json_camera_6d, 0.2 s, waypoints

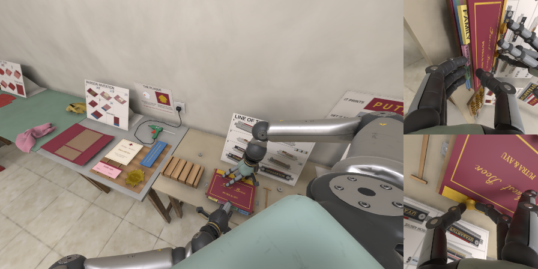R 211 219 718, 0 69 72, -98 14 -13, 15, tips 0 -18 145, 23 96 135, 0 15 145, -23 99 132. L 116 328 640, 49 -7 87, 36 -89 -27, 16, tips 0 18 144, 23 -16 147, 0 -16 147, -23 -16 146. Base. Head -26 46. Camera 756, 0 -69 -72
{"right": {"position": [0.211, 0.219, 0.718], "rotation": [0.187, 0.708, -0.681, -0.982, 0.138, -0.126], "gripper": 0.015, "thumb": [0.000, -0.018, 0.145], "index": [0.023, 0.096, 0.135], "middle": [0.000, 0.015, 0.145], "ring": [-0.023, 0.099, 0.132]}, "left": {"position": [0.116, 0.328, 0.640], "rotation": [-0.797, -0.443, 0.411, 0.357, -0.894, -0.270], "gripper": 0.016, "thumb": [0.000, 0.018, 0.144], "index": [0.023, -0.016, 0.147], "middle": [0.000, -0.016, 0.147], "ring": [-0.023, -0.016, 0.146]}, "base": [0.000, 0.000, 0.000], "head": [-0.453, 0.807]}

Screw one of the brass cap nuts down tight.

{"right": {"position": [0.212, 0.219, 0.718], "rotation": [0.187, 0.707, -0.682, -0.982, 0.137, -0.127], "gripper": 0.011, "thumb": [0.000, -0.016, 0.145], "index": [0.023, 0.098, 0.133], "middle": [0.000, 0.012, 0.145], "ring": [-0.023, 0.095, 0.135]}, "left": {"position": [0.117, 0.327, 0.640], "rotation": [-0.796, -0.445, 0.410, 0.359, -0.893, -0.273], "gripper": 0.017, "thumb": [0.000, 0.019, 0.144], "index": [0.023, -0.010, 0.146], "middle": [0.000, -0.017, 0.146], "ring": [-0.023, -0.016, 0.146]}, "base": [0.000, 0.000, 0.000], "head": [-0.452, 0.808]}
